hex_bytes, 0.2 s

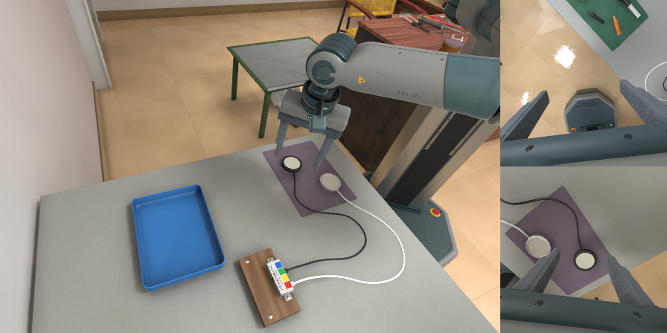R 158 470 472, 1 99 12, -94 -4 35, 84. L 603 230 84, 0 100 0, -97 0 24, 128. Camera 542, 7 74 67, 100 -9 0

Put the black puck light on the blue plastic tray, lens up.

73E82A89380C7836DB58D800800800800800800000
